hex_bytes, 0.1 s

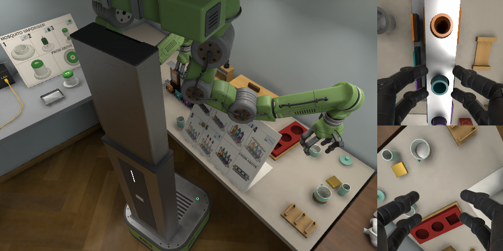R 463 802 599, 0 100 0, -99 0 -10, 56, tips 18 -36 146, 18 36 147, -18 36 147, -18 -36 146. L -20 896 1162, 0 100 0, 76 0 65, 31, tips 18 23 146, 18 -24 146, -18 -24 146, -18 24 146. Base. Camera 1039, -1 75 66, 100 1 0

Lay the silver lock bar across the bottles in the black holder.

8008008008008008008C6800800800800800800800800800800800800800800800800800800C0D8008008008007E58018007E580180081C801800800800
